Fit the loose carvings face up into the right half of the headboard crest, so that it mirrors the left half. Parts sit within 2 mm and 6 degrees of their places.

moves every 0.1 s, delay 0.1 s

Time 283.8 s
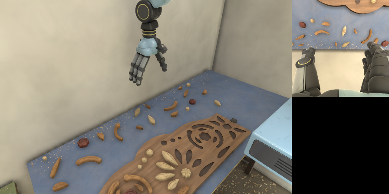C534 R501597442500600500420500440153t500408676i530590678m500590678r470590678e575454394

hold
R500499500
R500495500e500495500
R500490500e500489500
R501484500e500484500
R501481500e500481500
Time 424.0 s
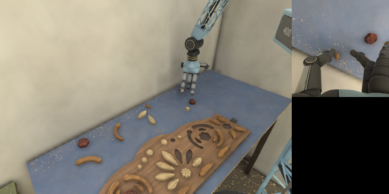C534 R565651503500600498473498404040t500476676i530623659m500539678r470624657e602481460

R474506513500496500500m500488500
R483508508m500488500
R493505504t500502499i500501499m500497499r500499501
R498502501t500505499i500498502m500494498r500495504
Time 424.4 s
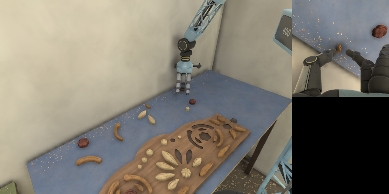C534 R556653507500600497480497402028t500476676i530623659m500527678r470624657e598488461

Rt500500501i500502498m500498500r500501500
Rt500501500i500502498m500497500r500501500
Rt500503499i500499500m500493499r500496503
R502501501t500498500i500503497m500499500r500500499
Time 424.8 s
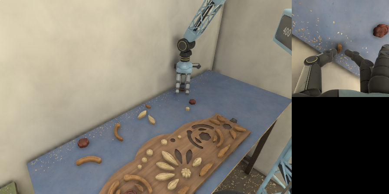C534 R556654507500600498480498402022t500478676i530622660m500523678r470625657e598489461

R503504501i500505496r500502498
R502506501i500505496r500508493
R501507500i500505496r500505496
R500510500r500504496
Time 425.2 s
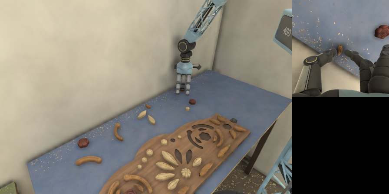C534 R557656508500600498480498402022t500477676i530624658m500521678r470623659e598490461

R500512499i500501499r500501499
R500510499
R500506500
R500503500
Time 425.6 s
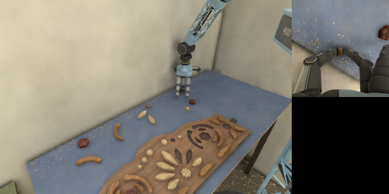C534 R557660508500600498480498402022t500476676i530624658m500522678r470625657e598494461

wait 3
Rt500501501i500501499m500499501
Rt500504501m500496501
Rt500504500m500496500
Rt500505500m500494500
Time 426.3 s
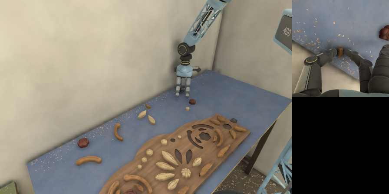C534 R557660508500600498480498402019t500478676i530623659m500520678r470625657e597495461

Rt500506500m500494500
Rt500502499m500497499r500499501
Rt500503499i500499501m500496498r500496503
Rt500504499i500497502m500495498r500495504
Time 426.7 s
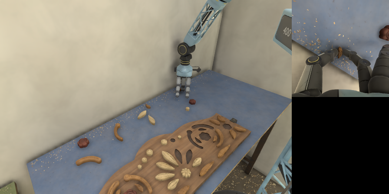C534 R557660508500600498480498402012t500481676i530623659m500516678r470625657e597495461

R500499499i500497503r500494505
R500488499i500497502r500493506
R500475497500502500500i500495504r500493505
R501467482500513500500
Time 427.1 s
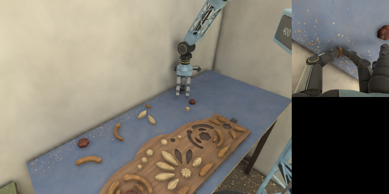C534 R557657508500600498479498402011t500482676i530619662m500516678r470617663e598493461

R502469463500526500500i500495503r500498501
R502480451499535500500i500497502r500499501
R502492446499540500500
R503500445499543500500
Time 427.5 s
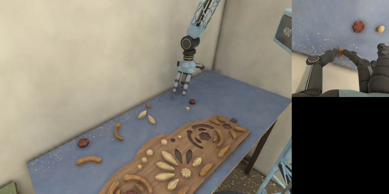C534 R558647492499600499444498417011t500482676i530613666m500516678r470613666e592474459

R503500447500545500500
R503499449500546500500
R504499451499545499500
R503499453499545499500
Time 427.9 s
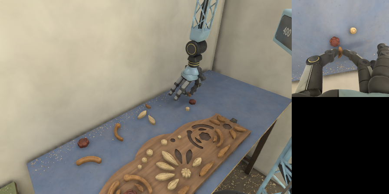C534 R559647473497600500408498461011t500482676i530613666m500516678r470613667e575465453

R503500453499545499500
R503500452499545500500
R503500452499545500500
R503500451500545500500e499502500
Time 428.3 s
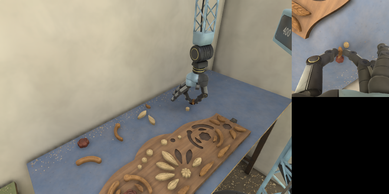C534 R562647451498600501406498534011t500482676i530613666m500516678r470612667e565463450

R502500449500545500500
R503500445500546500500
R503500442500545500500
R503501443499540500500
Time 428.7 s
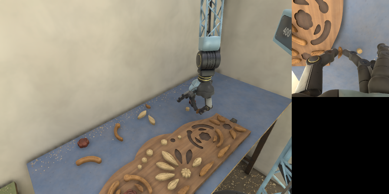C534 R564647429499600503447497585011t500482676i530613666m500516678r470612667e567464451

R502501447499532500500
R501504461499522500500e525527510
R501508476500512500500e519525508
R501507489500505500500e509516504
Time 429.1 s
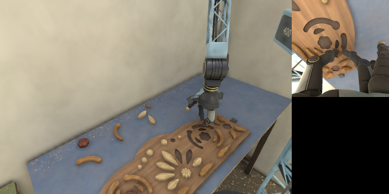C534 R565648410500600502487498599011t500482676i530613666m500516678r470612667e576473456

R500503496e502506501
R499500500500500501500e501500500
hold
hold
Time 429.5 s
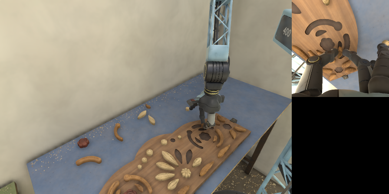C534 R565650408500600503489497599011t500482676i530613666m500516678r470612667e578478457

R497501499
R493502498500501500500
R493503498
R495505499
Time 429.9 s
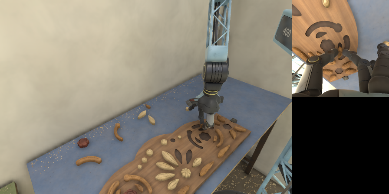C534 R564650408500600503490497599011t500482676i530613666m500516678r470612667e577478457

R497508500
R499510500
R500509500
R500506499
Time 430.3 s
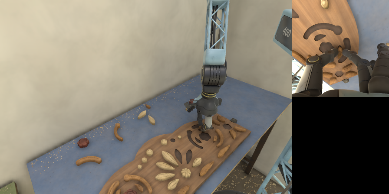C534 R563654408500600502490498599011t500482676i530613666m500516678r470612667e576481457

R500503500
hold
hold
R499500500
hold
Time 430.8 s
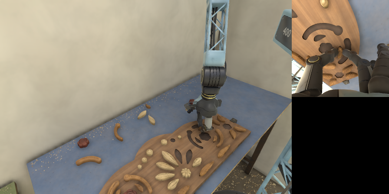C534 R563654408500600502490498599011t500482676i530613666m500516678r470612667e576483457

hold
R499501500
hold
hold
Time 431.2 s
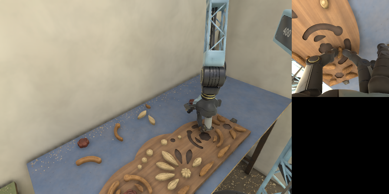C534 R562654408500600502490498599011t500482676i530613666m500516678r470612667e575483457

Rt500502499i500499500m500497499
Rt500501500i500499500m500499500
Rt500499500i500501500m500501500
Ri500501500
Rt500498500
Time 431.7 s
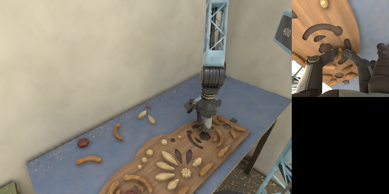C534 R562655408500600502490498599012t500482676i530613666m500517679r470612667e575483457

Rt500498500m500501499
Rt500495500m500503499
Rt500493500i500504497m500505499r500504497
Rt500492500i500508494m500504500r500508494
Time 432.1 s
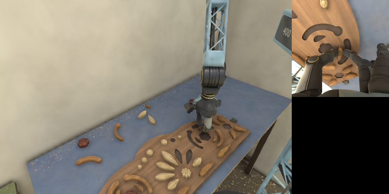C534 R562655408500600502490498599015t500481675i530613666m500519678r470612667e575483457

Rt500495500i500509493r500509493
R500498500t500499500i500507494r500508494
R499488501t500501500i500504496r500505495
R496478504500498500500i500503497r500503497e497475496
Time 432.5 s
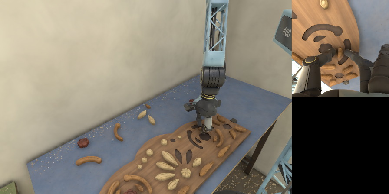C534 R562655408500600502490497599025t500474676i530622660m500522678r470621660e575483457

R484479514500489499500i500505496r500502498e479468490
R472487525500479498500i500503497r500505496e455467482
R464494532500472498500i500504496e438470474
R464498531501468498500i500501499r500503497e434476470
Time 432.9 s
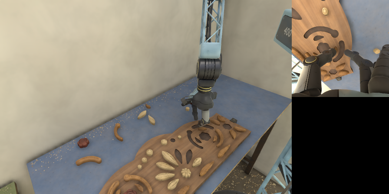C534 R558648411500600503480497598024t500475676i530623659m500522678r470621660e567471452

R466499530501466498500
R466499531501462498500
R464500533501459498500
R464500532502457499500
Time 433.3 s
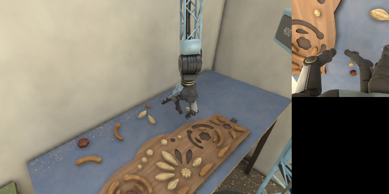C534 R541646425501600504432498573024t500475676i530625657m500522678r470624657e542463439

R465500531503456499500
R466500530503456499500
R465500530502457500500
R465500532502457500500
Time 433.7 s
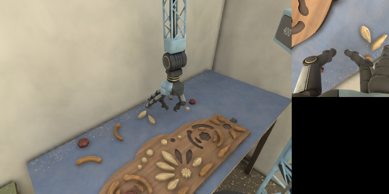C534 R526647438499600507402498518024t500475676i530624657m500522678r470625657e528463428

R465500533502457501500
R462500535502457501500
R460502536502458502500
R463507534502464502500
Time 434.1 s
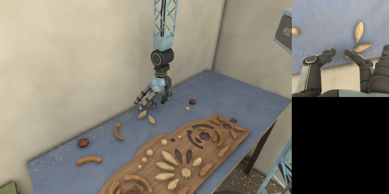C534 R510647451494600507410498456024t500475676i530624657m500522678r470625657e528465429

R470512528502472502500
R482517515501482501500
R493518505501491501500
R500512499500497501500
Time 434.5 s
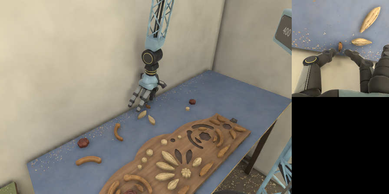C534 R497651462490599505437498423024t500475676i530624657m500522678r470625657e533473435

hold
hold
hold
R500505500
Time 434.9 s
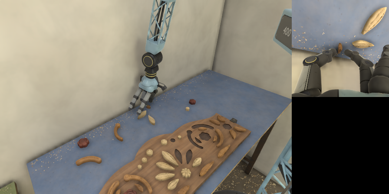C534 R497654462489599505439498421024t500475676i530624657m500522678r470625657e534476436

R501510500
R501513499500501500500
R500512499
R500509499
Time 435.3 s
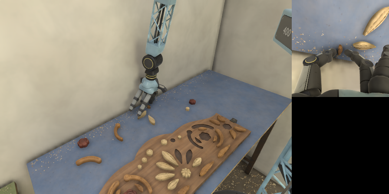C534 R497657462489599505439498421024t500475676i530624657m500522678r470625657e533479437

R500506500
R500503501
hold
hold
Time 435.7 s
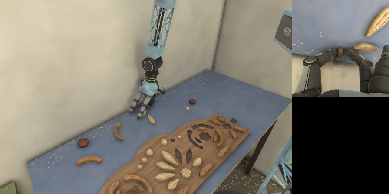C534 R497660462489599505438498421023t500476675i530624657m500522678r470625657e533482436

Rt500502500m500497500
Rt500504500m500495500
hold
Rm500495500
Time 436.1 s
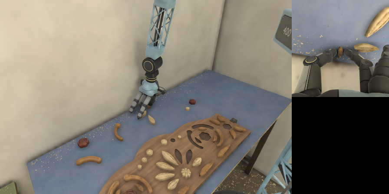C534 R497660462490599506438498421020t500477675i530624657m500520678r470625657e533482436

Rt500504500m500495500
hold
Rt500504500
Rt500501500m500497499r500499501
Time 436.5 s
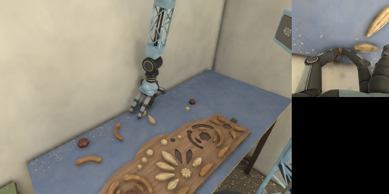C534 R497660462490599506438498421012t500480676i530624657m500515678r470625657e533482436

Ri500495504m500496498r500495504
Rt500502499i500494505m500495498r500493506
R500494499i500493506r500492506
R500482500i500493505m500496499r500493505
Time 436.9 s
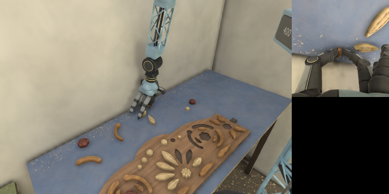C534 R497660462490599506438498421012t500480676i530620661m500514678r470620661e533482436

R505471493i500494504r500495504
R515467480500502500500
R525473465500504500500
R532486454500504500500
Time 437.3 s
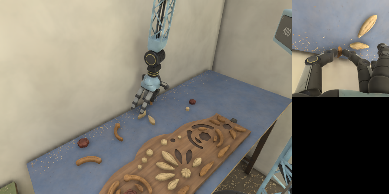C534 R501649457489599506437498422011t500480676i530613666m500514678r470614665e533471435

R537497447500505500500
R538500445500506500500e484493485
R539500445500506499500e484497486
R540500446500506499500e485501488
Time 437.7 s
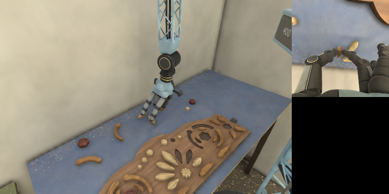C534 R517647436489599507431498428011t500480676i530613666m500514678r470614666e527463427

R538500446499506500500e485504489
R538501446499506500500e486511490
R538500446500506499500e486514491
R539500446500506499500e488518494
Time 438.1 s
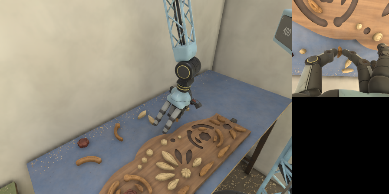C534 R534647414490599508425497434011t500480676i530613666m500514678r470614666e521465423

R536500449500505500500
R533501455499503500500
R524503466499502500500
R515507478
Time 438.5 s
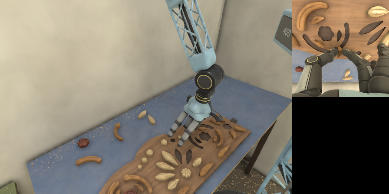C534 R547647396490599508421498439011t500480676i530613666m500514678r470614666e517473420

R507508489
R503505496
hold
hold
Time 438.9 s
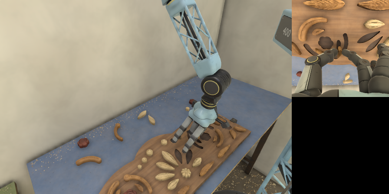C534 R552649390491599508420497439011t500480676i530613666m500514678r470614666e515480420

hold
R503501498
R506501495
R507503495
R505505496
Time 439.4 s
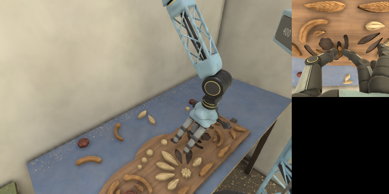C534 R553650390491599508420497439011t500480676i530613666m500514678r470614666e515481420

R503508498
R501509499
R500509500
R500507500
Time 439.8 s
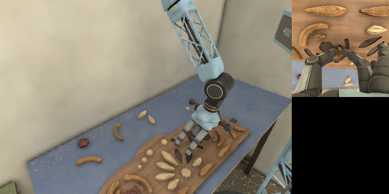C534 R555653388491599508420497439011t500480676i530613666m500514678r470614666e515486421

R500504500
hold
hold
hold
Rt500501500m500498500
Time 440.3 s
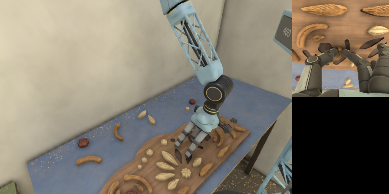C534 R555655388491599508420497439011t500480676i530613666m500514678r470614666e514488421

Rt500499500m500499500
Rm500501500
Rt500499500
Rt500499500m500502500
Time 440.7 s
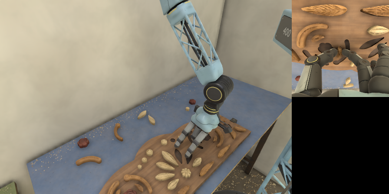C534 R555655388491599508420497439013t500479676i530613666m500515678r470614666e514488421

Rt500498500
Rt500495500i500501500m500505500r500501499
Rt500496500i500506496m500506500r500506496
Rt500498500i500508494m500506500r500508494
